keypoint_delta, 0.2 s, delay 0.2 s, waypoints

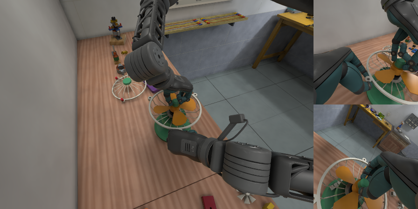R 61 385 340, 0 100 1, 92 0 40, 20, tips 15 29 125, 24 63 126, 6 64 126, -10 40 65. L 67 414 232, 7 77 64, 99 0 -10, 5, tips 15 -32 124, 16 -59 126, 7 -45 63, -10 -43 57. Base. Camera 560, -1 76 64, 100 1 0

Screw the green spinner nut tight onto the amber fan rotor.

R499500501515501518488501481t502520493i498490496m500490495r500500497 L500500500496501500506501499t502494499i501508498m500500499r500499500 B500500500
